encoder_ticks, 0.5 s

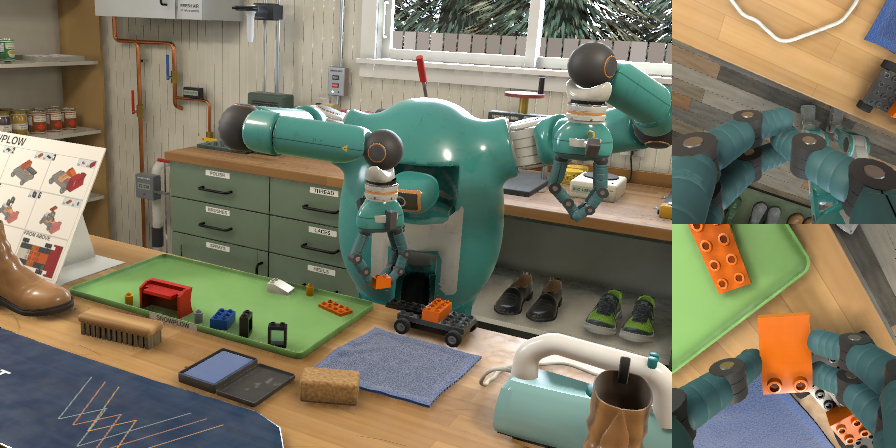R joints 99 45 -76 101 98 -87 -50, 429 -52 90, -2 1 -100, -60 80 2, 25, tips 0 -20 145, 12 22 146, -12 22 146. L joints 102 67 -61 84 -78 110 -47, 493 272 254, 0 1 -100, 0 -100 -1, 0, tips 0 0 143, 12 -3 145, -12 -3 145. Torso joints 478. Base. Camera 1728 71 541, -95 -15 -26, -17 99 4
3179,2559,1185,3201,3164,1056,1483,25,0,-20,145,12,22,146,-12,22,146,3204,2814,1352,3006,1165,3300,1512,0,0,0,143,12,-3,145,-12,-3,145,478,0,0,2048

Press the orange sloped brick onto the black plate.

3190,2440,1197,3088,3148,1039,1139,10,0,6,132,12,-1,137,-12,1,138,3203,2815,1352,3007,1166,3300,1512,0,0,4,144,12,-5,146,-12,-5,146,478,0,0,2048
